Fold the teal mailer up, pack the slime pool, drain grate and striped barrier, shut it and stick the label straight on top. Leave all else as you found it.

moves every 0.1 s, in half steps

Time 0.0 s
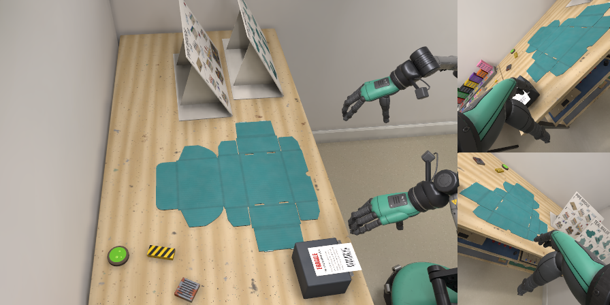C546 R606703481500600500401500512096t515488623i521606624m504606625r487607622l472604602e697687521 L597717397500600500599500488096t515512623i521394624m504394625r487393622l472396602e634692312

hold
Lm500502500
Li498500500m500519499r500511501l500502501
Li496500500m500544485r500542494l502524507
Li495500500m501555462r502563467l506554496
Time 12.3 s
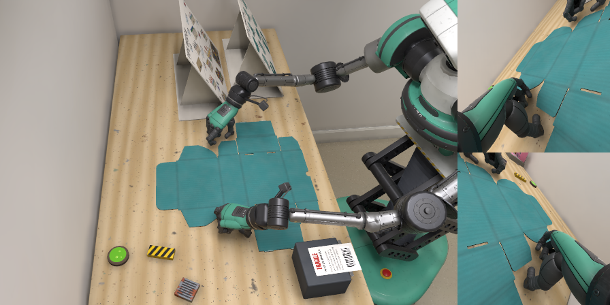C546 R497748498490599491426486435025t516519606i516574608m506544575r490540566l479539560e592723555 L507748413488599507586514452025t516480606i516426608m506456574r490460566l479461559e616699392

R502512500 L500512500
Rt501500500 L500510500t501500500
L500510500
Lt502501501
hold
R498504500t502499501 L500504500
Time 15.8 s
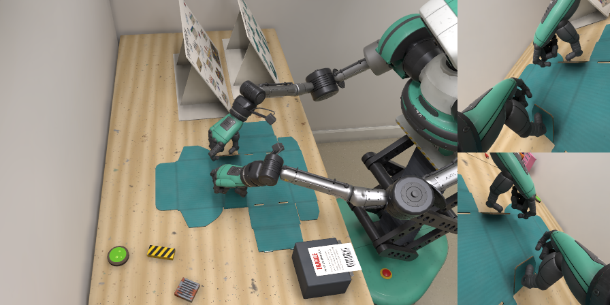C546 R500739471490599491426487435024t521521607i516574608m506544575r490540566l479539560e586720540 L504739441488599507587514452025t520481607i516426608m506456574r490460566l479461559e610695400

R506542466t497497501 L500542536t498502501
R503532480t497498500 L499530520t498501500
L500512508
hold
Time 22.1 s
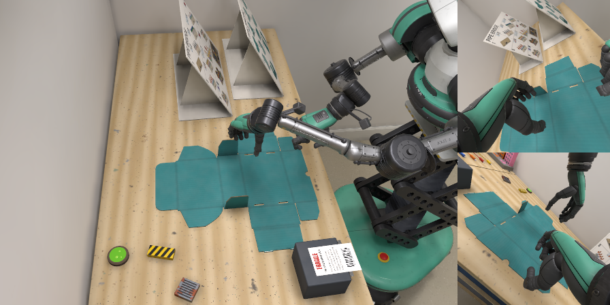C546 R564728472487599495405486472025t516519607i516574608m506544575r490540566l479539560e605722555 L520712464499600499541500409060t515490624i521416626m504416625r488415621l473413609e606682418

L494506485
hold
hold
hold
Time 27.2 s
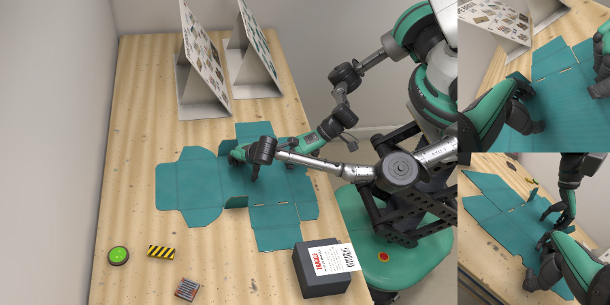C546 R560748469488599496405487471028t517516608i516574608m506544575r490540566l479539560e610727558 L520743464498600501541501409061t515491624i521415626m504415625r488415621l473413609e608696421

R488490499t500507497
R488488499 L508530497497502494500i501500500
R488484499499502506500t499508496 Li501501500
R486480500497502508500 Lm502500501
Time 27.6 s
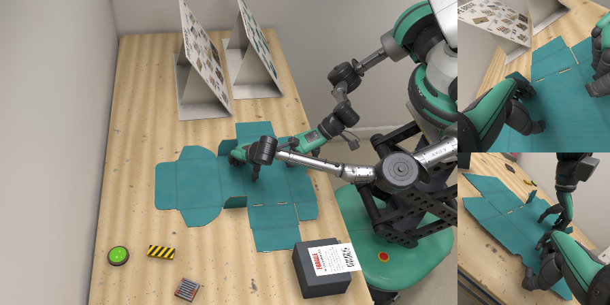C546 R560745469486599496405485472026t519518607i516574608m506544575r490540566l479539560e609726558 L520743464498600501541501409062t515491624i522414625m504414625r488415621l473413609e608697420

R486486500497500506500t499508496 L506530497i500502500m502501501
R486494500498500504500t498507496 Lt505500500
Rt498507495 Lt505500501m501502501
hold
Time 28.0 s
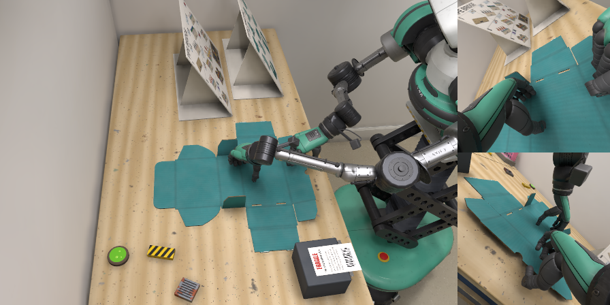C546 R560744469483598495406483472024t520520606i516574608m506544575r490540566l479539560e609726558 L520743464498600501541501409062t515491624i522415625m504414625r488415621l473413609e608696420

R486496502 Li500502500
R482488500499502506500t497505496 Lm501502501
R478480501495502513500t497504497 Lt503500500m501501501
R476474501494500517500 L502530496t501495500i499504500m500502500
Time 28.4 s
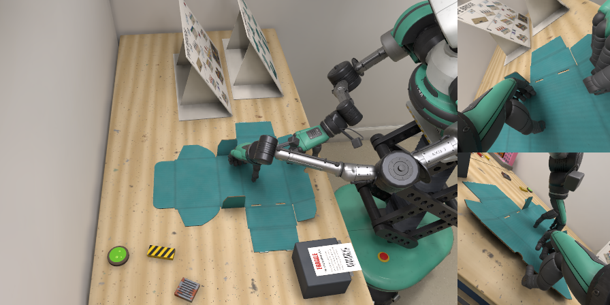C546 R559741468478597493407477472023t520521605i516574608m506544575r490540566l479539560e609726559 L520743464498600500541501409061t514491625i521416625m504414625r488415621l473413609e608696421

R474472501494500519500t497503497 L500530496t501489499i499506500m500503500
R470474500494502519500 L498530496t501488499i499507500m500504500
R475476497494502517500t499498501 L495530495t501489499i500506500
R477476497494502515500t500496503 L495530493t501493500i500504500
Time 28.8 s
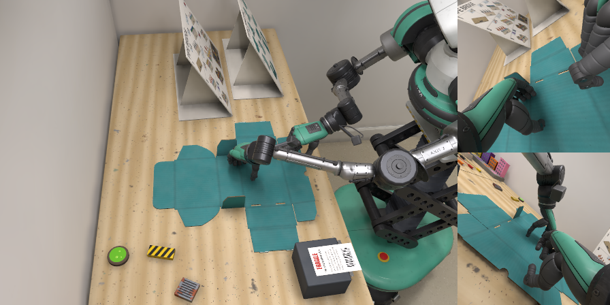C546 R554735468466593489410464474021t518523604i516574608m506544575r490540566l479539560e609726560 L520743465499600501540501408055t515487624i522417625m504416625r488415621l473413609e607696422

R474478499489506513500t500496503 L493530493t500496500i499502500m500501500
R458480499485510512500t499497502e494496499 Lt500499500i499501500
R445482498483514508500e491494493 Lt499500500i499500500
R435490498483516508500e494496487 Li499499500
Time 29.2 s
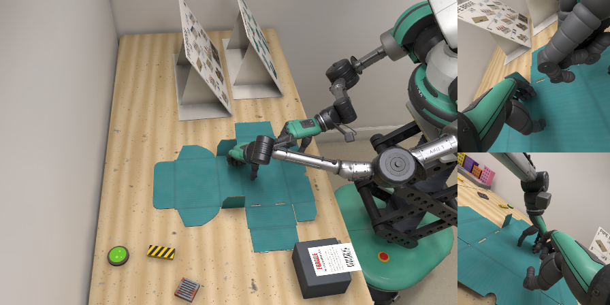C546 R545730468458589483412455486025t517519607i516574608m506544575r490540566l479539560e608725560 L519743465500600501540501408055t517488624i522418625m504418624r488415621l473413609e607695423

R435504498483518510500e500502484 Lt499501501m500499501
R439520497481520512500e506508483 Le502502496
R443534499481518512500e510512485
R453550497487512512500e513512488 Li499498501
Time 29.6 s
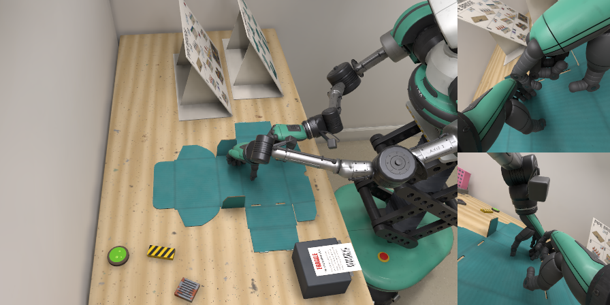C546 R533735468448583479415448503025t517519607i516574608m506544575r490540566l479539560e609726556 L519743465500600500540500408055t517488625i522418625m505418625r488415621l473413609e606694423

R465554496495506509500 Lt498502500
R480538498
hold
L499530492
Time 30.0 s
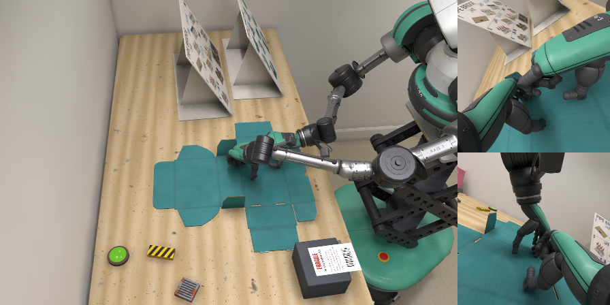C546 R530741468445581479417445505025t517519607i516574608m506544575r490540566l479539560e610727555 L519743465500600501540501408055t517488625i521418625m505418625r488415621l473413609e606694423

R500500498
R508478499500498496500
R522456501503496492500 Lm499498500
R534452502509490489500
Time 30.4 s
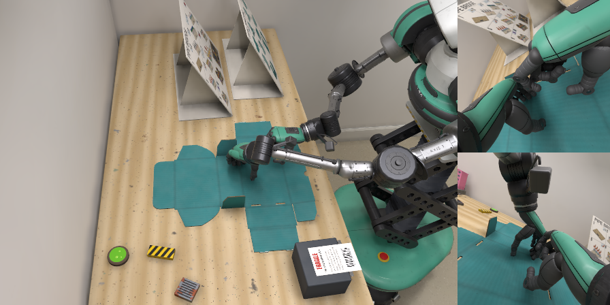C546 R534734468448583478415448503025t517519607i516574608m506544575r490540566l479539560e610727556 L519743465500600501540501408055t517488624i521418625m504417625r488415621l473413609e606694423

R544464499517484488500e488486516
R552482498521482488500e488488518 L499530492
R558494499521482488500e494492515
R555494502515486490500
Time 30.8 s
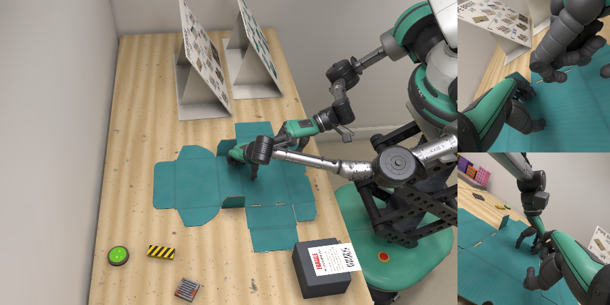C546 R546730468457589484412455485025t517519607i516574608m506544575r490540566l479539560e608725559 L519743465500600501540501408056t517488624i521418625m504416625r488415621l473413609e606694423

R544486501509490493500
R528488501507494495500
R514494500
R506498499
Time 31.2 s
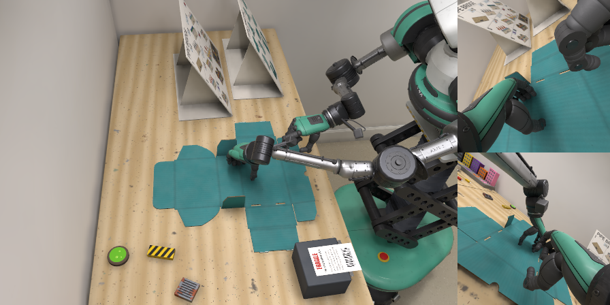C546 R553728469460590486412457480025t517519607i516574608m506544575r490540566l479539560e608725560 L519743465500600501540501409056t517487624i521418625m504416625r488415621l473413609e606694423

hold
hold
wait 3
R492504497
hold
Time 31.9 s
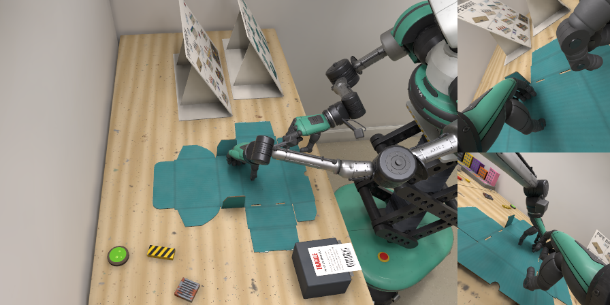C546 R552728468460590486412458480025t517519607i516574608m506544575r490540566l479539560e608725560 L519743465500600501540501409056t517487624i521418625m504416625r488415621l473413609e606694423

hold
R494504499
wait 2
R510530499506498485500
R526558497513496472500
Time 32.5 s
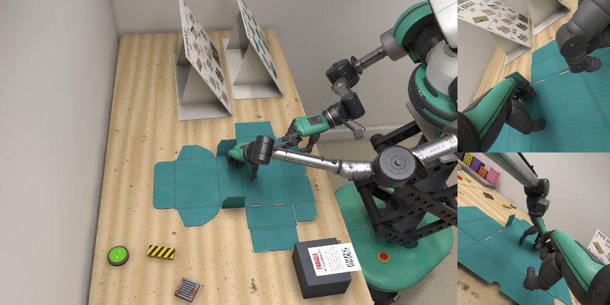C546 R553730468463592487410461479025t517519607i516574608m506544575r490540566l479539560e608725559 L519743465500600501540501409056t517488624i521418625m504416625r488415621l473413609e606694423

R532572496514496466500e507510487
R530570497512498466500e507508487
R520562500511498475500
R508552499508498483500
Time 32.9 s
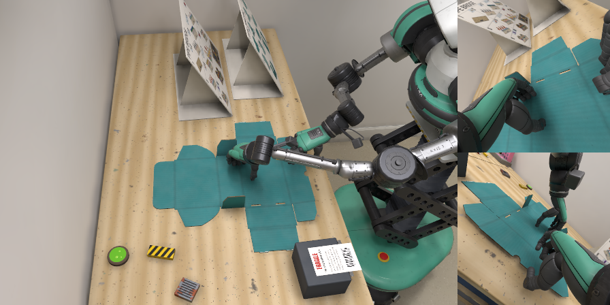C546 R561743468484599495405483474025t517519607i516574608m506544575r490540566l479539560e610727557 L519743465500600501540501408056t517488624i521418625m504416625r488415621l473413609e606694423

R490534497
R475516497
R469504496
R470500498
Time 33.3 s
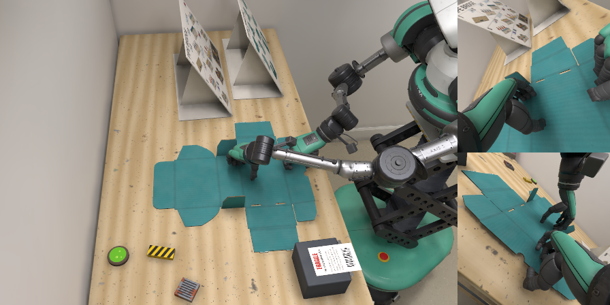C546 R559748468487599497404487473026t517518607i516574608m506544575r490540566l479539560e610727556 L519743465500600501540501409056t516487624i521418625m504416625r488415621l473413609e606694423

R476480499497500510500t499502499
R482462500494502519500
R480450500493502527500t498504498
R470450500492502531500
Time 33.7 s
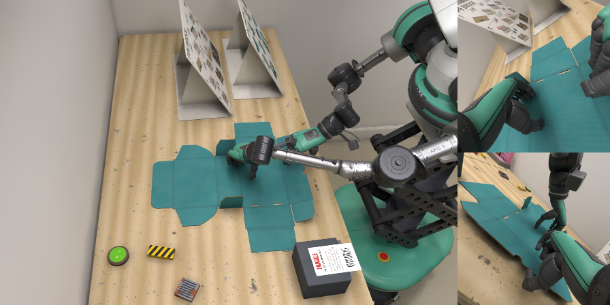C546 R556741467477597494406476474027t518517607i516574608m506544575r490540566l479539560e609726557 L519743464499600501541501409055t514486624i520417625m504416625r488415621l473413609e606694423

R460454501487504530500t498504498e492490515
R450460502485510524500t497505498e491490509
R438472501482514518500
R434484502483516512500
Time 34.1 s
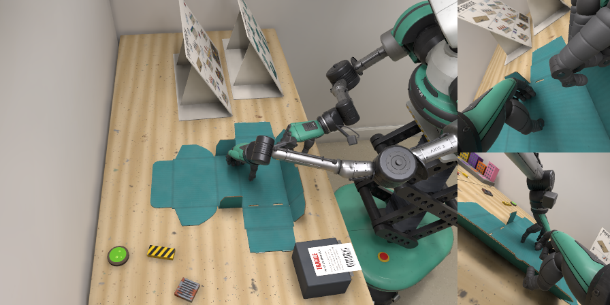C546 R547732467460590486411458483024t517520606i516574608m506544575r490540566l479539560e608725558 L519743464499600501541501409055t513486624i520417625m504416625r488415621l473413609e606694423

R432496502483516510500
R434506502481518512500
R440522501482518514500
R446536500484516514500
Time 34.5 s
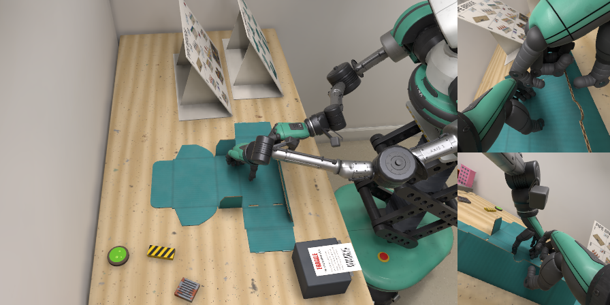C546 R535732467451585481414450500023t516521605i516574608m506544575r490540566l479539560e608725555 L519743464499600501541501409055t514487624i520417625m504416625r488415621l473413609e606694423

R456550499491512511500e507506491
R468554500497506506500t500499501
R480540500498502504500
R484534502t501496503
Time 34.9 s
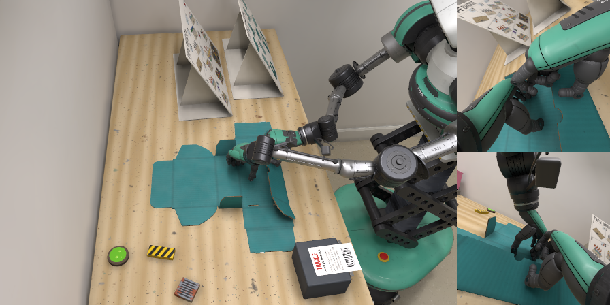C546 R530737467445581479417445507020t515525604i516574608m506544575r490540566l479539560e609726553 L519743464499600500541501409056t513486624i519416625m504416625r488415621l473413609e607694423

Rt500494503
R484528502502500498500t501493504
R496506502504500496500t501491504
R510482503505498493500t501490504
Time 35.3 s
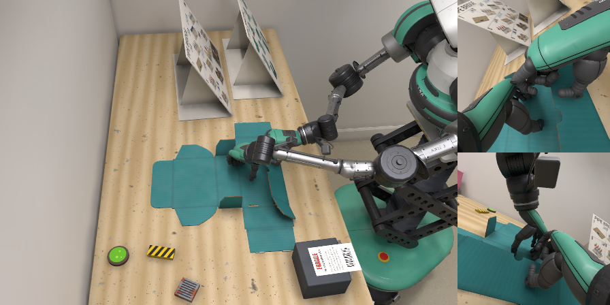C546 R530737467447582479416447507021t516524605i516574608m506544575r490540566l479539560e609726554 L519743464499600501541501409056t513487624i520416625m504416625r488415621l473413609e607694423

R526470501509490491500t500490503
R542468499515484490500e488488518
R556480497519480490500
R560492499521480489500t500501500
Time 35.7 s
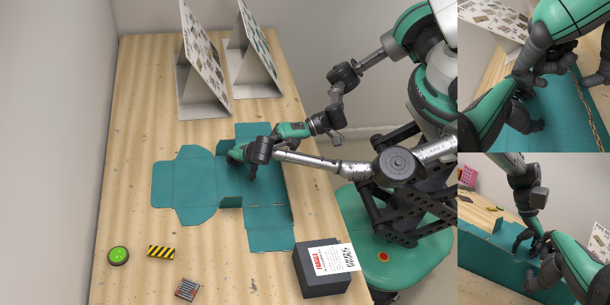C546 R539731467454587482412452494030t517514608i516574608m506544575r490540566l479539560e608725557 L519743464499600501541501409057t514488624i521417625m504416625r488415621l473413609e606694423

R556492499517486490500t501502500
R546486501511490493500t500504499
R532486500505494495500t500504499
R516492500504498498500t499503499
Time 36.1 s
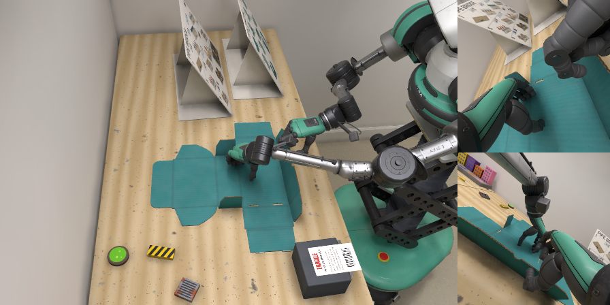C546 R550728468459590486411457482027t517517607i516574608m506544575r490540566l479539560e608725558 L519743464499600501541501409057t514488624i521417625m504416625r488415621l473413609e606694423

R506498499
R500500498t500501499
R498502498
hold
hold
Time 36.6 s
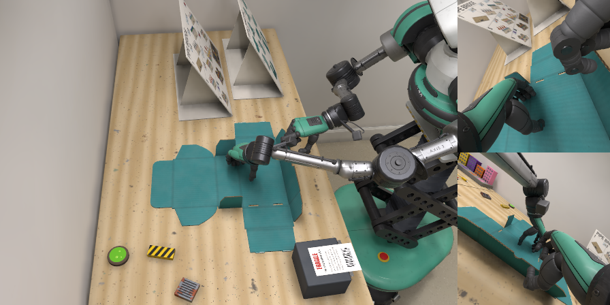C546 R551728468459590487411457482025t517519606i516574608m506544575r490540566l479539560e608725558 L519743464499600501541501409057t514488624i521417625m504416625r488415621l473413609e606694423

R491480507500484502500 L502498496498500498500t501492500i500507500m501504500r500508500l500508500
R486458516499470506500e486480552 L502466496t502480497i500513499m501508500
R482446522497466508500e485472564 L498434500t503468492i500520497m500511498
R488448521497464508500 L500418504t503468490i500519496m500513498r500504500l500503500
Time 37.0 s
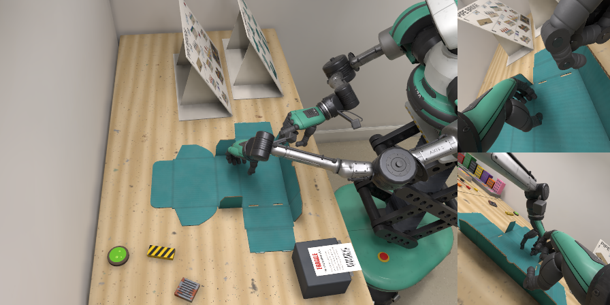C546 R548721470459589480417454468025t517519606i516574608m506544575r490540566l479539560e606722566 L518737464500600500540500409028t516469622i520429624m504423624r488423622l472421609e606692421

R490456521497464508500 L502424504t499512503i501496501m500500501r500502500
R488470520497464508500 L502438502m500498502
R484486520495466509500 L500458500500500500500
R487494514497476506500 L498480500
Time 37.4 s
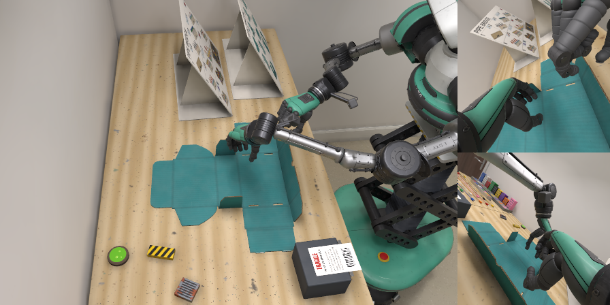C546 R546713473459585467431448450025t517519606i516574608m506544575r490540566l479539560e606717578 L519724464500600500540500409038t515478624i521426625m504425625r488425622l472423609e606687420

L500494500
hold
hold
hold
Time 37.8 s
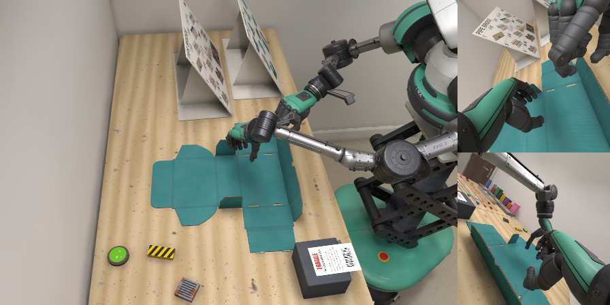C546 R546713474459584465434446447025t517519606i516574608m506544575r490540566l479539560e606716580 L519723464500600500540500409041t515481625i521426625m504425625r488425622l472423609e605686420

R500498504500494500500 L500498500
R499498508498488502500 L500496500502500500500
R495498513496482504500
R493502513496478504500 L500498502
